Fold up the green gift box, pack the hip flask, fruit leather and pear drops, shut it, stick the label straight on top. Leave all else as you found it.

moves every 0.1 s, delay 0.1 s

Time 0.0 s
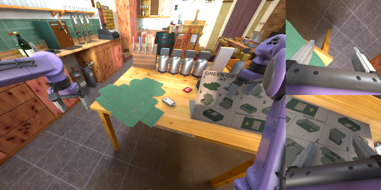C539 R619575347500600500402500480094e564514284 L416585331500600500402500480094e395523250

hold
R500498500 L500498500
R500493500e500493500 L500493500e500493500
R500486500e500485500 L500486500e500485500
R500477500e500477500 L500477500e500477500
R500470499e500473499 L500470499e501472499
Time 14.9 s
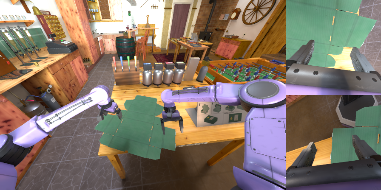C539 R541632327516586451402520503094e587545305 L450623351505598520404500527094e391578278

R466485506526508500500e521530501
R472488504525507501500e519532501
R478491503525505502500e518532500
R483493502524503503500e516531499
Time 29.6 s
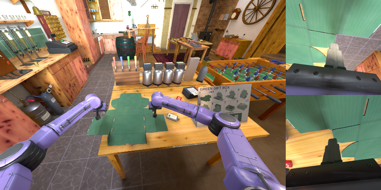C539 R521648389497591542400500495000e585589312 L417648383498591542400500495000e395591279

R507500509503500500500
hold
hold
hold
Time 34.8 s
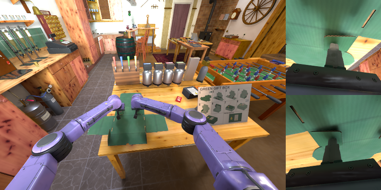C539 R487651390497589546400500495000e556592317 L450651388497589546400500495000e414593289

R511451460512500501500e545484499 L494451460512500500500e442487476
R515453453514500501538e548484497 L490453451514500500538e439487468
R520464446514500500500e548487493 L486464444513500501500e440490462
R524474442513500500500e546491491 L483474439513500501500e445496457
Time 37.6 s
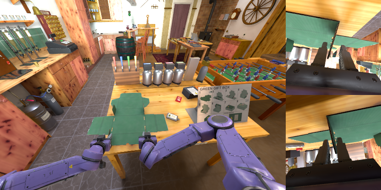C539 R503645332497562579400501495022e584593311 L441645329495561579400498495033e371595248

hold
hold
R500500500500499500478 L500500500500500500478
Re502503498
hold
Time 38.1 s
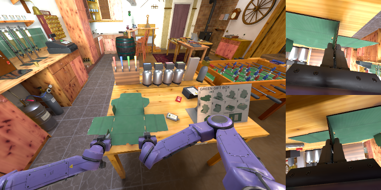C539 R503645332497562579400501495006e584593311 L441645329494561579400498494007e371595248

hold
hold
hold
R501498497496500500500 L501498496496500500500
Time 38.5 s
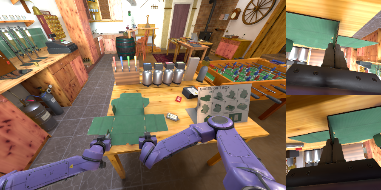C539 R503645332496562579400502494006e584594311 L441645329494561579400498494006e371595248

R503494491488499500500 L503495488488499499500
R505492486481498499500 L505492481480498499500
R506492483477497499500 L507491476476497498500
R506493482475497498500 L507493474474497498500
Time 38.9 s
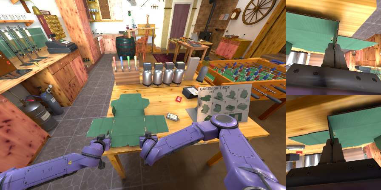C539 R504643330496571570400501492006e587592311 L442644325494571570400498493006e371593249

R505495482474497498500e513487496 L507495474473497498500
R504496482473497497500e511489496 L506497474473497497500e505490515
R504498482473497497500 L506498474472497497500e505491514
R504499482473497497500 L506498474472497496500
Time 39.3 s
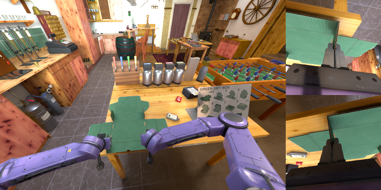C539 R506642324496588548401501488006e591587309 L444642317493587548401498490006e372589253

R504499482473497497500 L506499474472497496500
R504500483473497497500 L505500475473496496500
R504501483473497496500e499498501 L505501475473496496500
R503502482473497496500 L505502475473496496500
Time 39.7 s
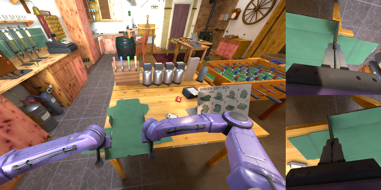C539 R507642319498598521401501484006e592584309 L446642310496598521401499487006e374586258

R503503482473496496500 L505503474473496496500e505497510
R503505481473496495500 L505504474473497495500e507500510
R502505481473497495500 L504505473473497495500e506502508
R501506486478497496510 L503506479473497495500
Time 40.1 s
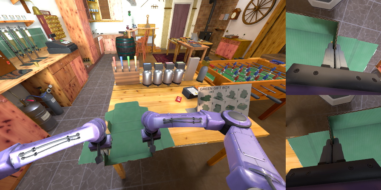C539 R508643313502600493402500480006e591584310 L447643302500600492401499483006e376584261

R500507496486498498509 L501507489473498494500
R498509505494499499500 L500509498472499494500
R498510512500500500500 L499510505472500494500
R497511513502500501500 L499511507473500494500e521507524
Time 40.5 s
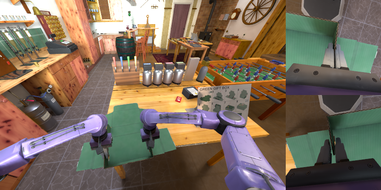C539 R508645312505597478403500478015e588586311 L447645299506593465402499481006e378585265

R497512514503500501500 L499512507474500495500e522509523
R497510510503500501500 L499511506479500496500e520511519
Le513507512
R499503503 L500505501494499499500
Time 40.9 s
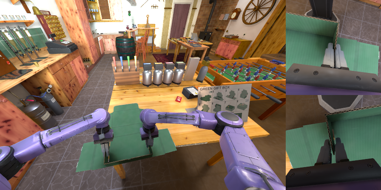C539 R507648316504598480402500478015e587587311 L447647301511580441402500482006e385586272

hold
R500500500500500500485
hold
hold
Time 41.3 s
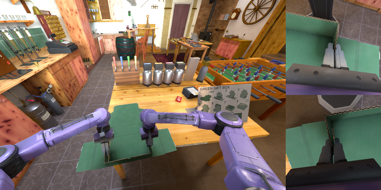C539 R507649316504598481402500478006e587588311 L447647302512578439402500481006e387587273

hold
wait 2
L500503499500500501529
hold
hold
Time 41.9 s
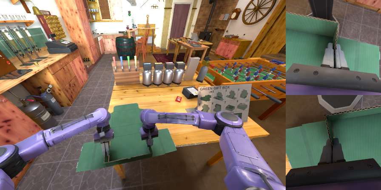C539 R507649316504598481403500478006e587588311 L447647302512578438402500481021e387587273

hold
L498494510
L495482527
L491478546e521485520
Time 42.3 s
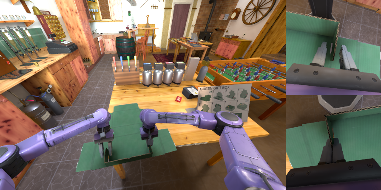C539 R507648316504598481403500478006e587587311 L447648302511578438402500481035e387587274

L487483560501499501500e530488525
L484493567e541495530
L482500569501498502500e549499530
R500501500 L485505564e557504529
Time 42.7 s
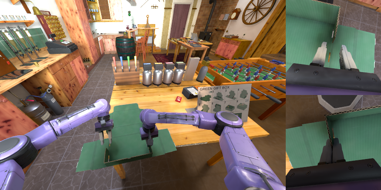C539 R507649316504598481403500478006e587588311 L443642318511578439402499481035e395583281

L489509555e564507528
L494510540
hold
L499504510
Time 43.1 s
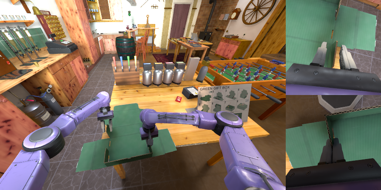C539 R507649316504598481402500478006e587587311 L439644337512578439402498479035e414585290

hold
hold
hold
hold
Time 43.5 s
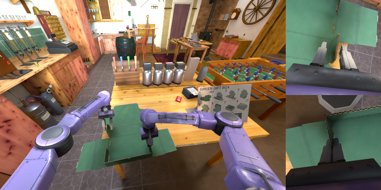C539 R507649316504598481403500478006e587588311 L439645339511579439402498479035e419586292

L500500500501500500465
hold
hold
hold
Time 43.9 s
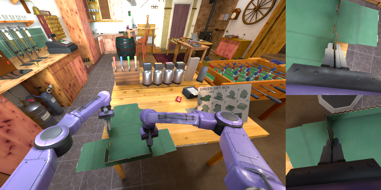C539 R507649317504598481402500478006e587588311 L439645339511579440402498480007e418585291

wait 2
R499501503 L498498503503499501500
R498501509 L498495505510499503500
R497501514 L497492508517499504500
R497501518e494503502 L497492509522499505500
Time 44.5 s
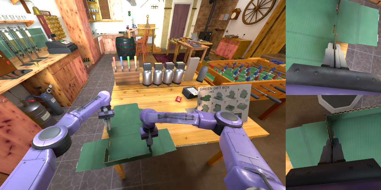C539 R507649317504598481402499478006e586588312 L439645339511581442402498480006e416585291

R497501519e494504502 L497492509524500505500
R497501520500500500500 L498493509524500505500
R496500520 L498494510525500505500
R496500520 L498496509525500505500
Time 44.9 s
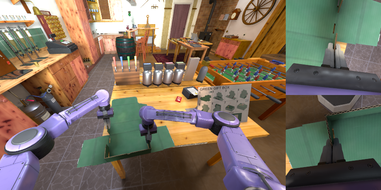C539 R506649323504598481402500478006e584588312 L439643342506592462402498479006e403581286

R496500520 L498497509525500505500e469500479
R496500520 L498497508525500504500
R496501520 L498498508525500504500
R496501520e491502503 L498499508525500504500
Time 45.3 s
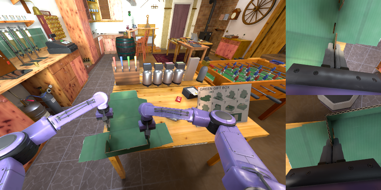C539 R505649328504598481402500478006e582588313 L438642344501599484402498479006e394580280

R496501519e490504503 L498500508524500505500
R496501519 L498501508524500505500
R496501519 L498502508524500505500
R496501519 L498503508524500505500
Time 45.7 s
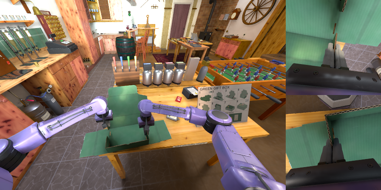C539 R503649335504598481402499478006e579588314 L438641347496599512402498478006e387581275

R497500517 L499503505524500505500e485509483
L500504500524500505500
L501505495525501505500
L502505491525501505500
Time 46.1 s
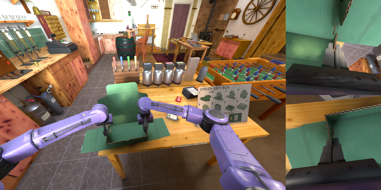C539 R502649340504598481402499478006e576588315 L437643348490592537403498477006e382583270

R500501501 L502506490524501504500
L503507490524501504500
L503509491523500504500
L503510492524500505500
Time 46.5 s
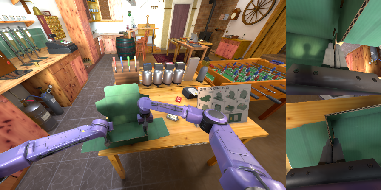C539 R502649341504598481402499478006e575588315 L437645346486581557403499478006e378587264

L503508493520501504500
L502505495e498513493
Le499510495
hold
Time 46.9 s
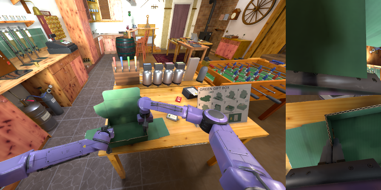C539 R502649341504598482402499478006e575588315 L438647343483564575403500477006e377591262

hold
hold
L501504497503500501500
hold
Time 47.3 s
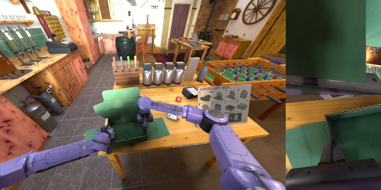C539 R502649341504598481402499478006e575588315 L438646343483563575403500478006e377591261

hold
hold
R500479500500500500520e501492501
R502459499e506479501
R509448501503500504500e519478497 L500505497
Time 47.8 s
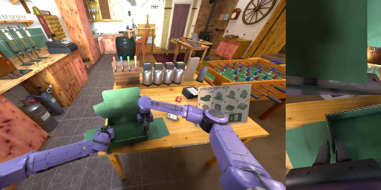C539 R502646341504598481402500478026e575588315 L438646343483563576403500477006e377592261

R519454503506500507500
R531471508510499512500
R541486512512499515500
R546497514514499517500e565513462 L499506497502500499500
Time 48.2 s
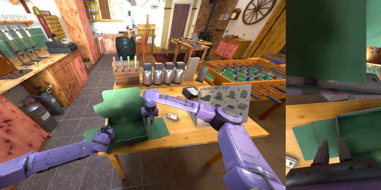C539 R507633342497599487403494478026e584582313 L438646343483562576403500478006e377592261

R548502515515500518500e564514455 L499505497502500497500
R549503515515500519500e561511449 L498505497503500495500
R549503515516500519500e557503445 L497505497503500493500
R549503516516499519500e551497443 L497505497503500492500
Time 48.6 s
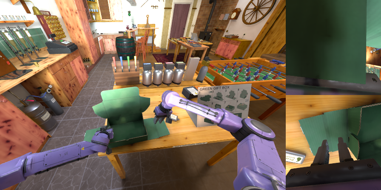C539 R523634347475597504406477475026e604586300 L438646343485562577403504477006e376591260

R547504516516499518500e543494444 L497505497503500493500
R543514517513499517500 L498505497503500495500
R538527518509498516500
R530542519505498514500
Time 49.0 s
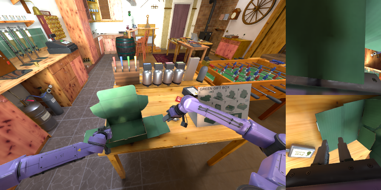C539 R536635352458589517412464470026e619585283 L437646343489562578403511478006e374591257

R523550519502497512500
R514540513
R507524507
hold
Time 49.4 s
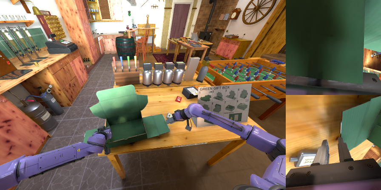C539 R545650357445581519419453466026e621587279 L437646343490562578403511478006e374591256

R500503500
hold
hold
R496507499500500500474
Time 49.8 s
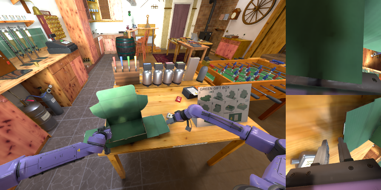C539 R545651358445581519419453466026e621587279 L437646343490562578403512478006e374591256

R491512498
R485513497
R481505497
R480487496
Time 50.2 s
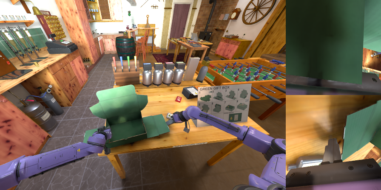C539 R543654357445581519419453466000e620588280 L437646343490562578403511478006e374591256

R480469495
R474453494e499494504
R463445490e496497508
R451449486499499501500e491500515 L501505497501501502500
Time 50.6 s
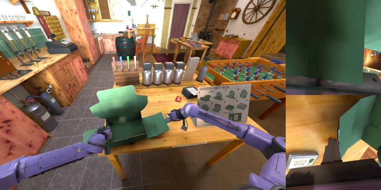C539 R536645356445581519419453466000e619587281 L436646343489562578403510477006e373591256

R447457483499499502500 L502505498500501504500
R448469484499498503500 L503505498499500507500
R451477486 L503505498499500508500
R455481488500498503500 L503505498
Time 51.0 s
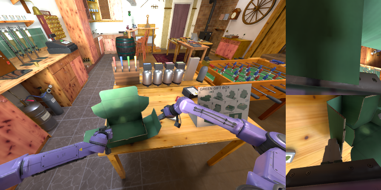C539 R521632352443580518420451466000e616587286 L437646343486562577403505478006e375591258

R456485490500499503540
R454498492500499502540e478510523
R453512494500500499540e472515526 L501505497
R457523495503502494520e470516526
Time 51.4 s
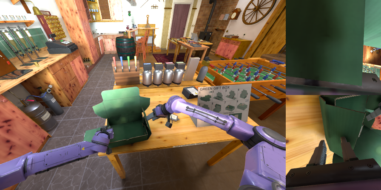C539 R507628349441579517422449465049e611588293 L438646343484562577403502478006e376591260

R464529495506505489513e470513524
R475530495509507484500e471509522
R484528495511509482496e472506520
R492528496511510480500e471506519
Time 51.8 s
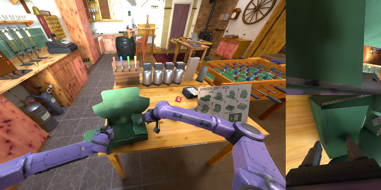C539 R497636347449583523416458466062e601593301 L438646343484562577403502478006e376591260

R499529498511511479488
R503528498511511478500
R505529497511511479492
R509525503511512479494
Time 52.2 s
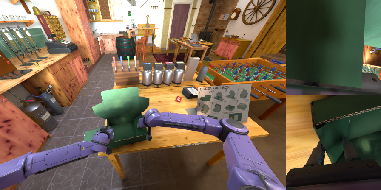C539 R496645347476588540405486474040e593594307 L438647343483564575403502477007e376591260

R510523506510512480495e470507512
R513515509507510483494
R512509507505508486463
R511507506503506489500
